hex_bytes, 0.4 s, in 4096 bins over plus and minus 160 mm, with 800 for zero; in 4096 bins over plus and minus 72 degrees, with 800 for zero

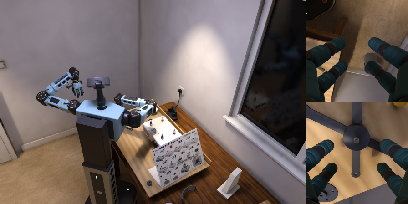R -260 1431 1652, 1 100 0, -100 1 1, 58, tips 19 -37 131, 19 37 131, -19 37 131, -19 -37 131. L -617 1207 1692, 0 100 0, -70 0 71, 28, tips 19 22 131, 19 -22 131, -19 -21 131, -19 21 131. Base. Camera 1607, 2 60 80, 100 -3 0

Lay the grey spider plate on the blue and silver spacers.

7F98009EF7F07F87FF7BA800800800800800800800800800800800800800800800800800800BFF800800800800800800800800800800800800800800800
